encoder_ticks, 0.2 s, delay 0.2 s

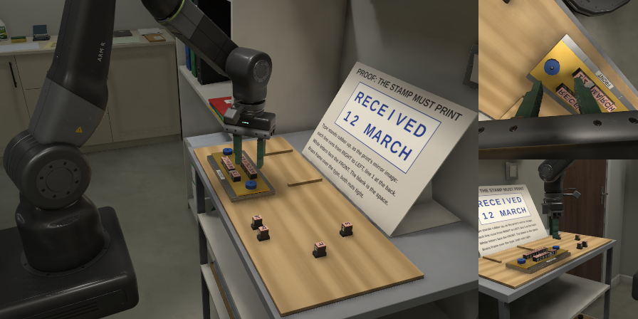R joints -17 32 99 0 49 153, 486 61 98, 0 0 -100, -69 72 0, 44. Torso joints 485. Base. Camera 108 -727 554, 36 81 -46, 91 -41 0
1857,2412,3176,2048,2602,3788,44,485,0,0,2048

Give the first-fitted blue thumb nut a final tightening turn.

1773,2370,3103,2049,2718,3871,44,485,0,0,2048
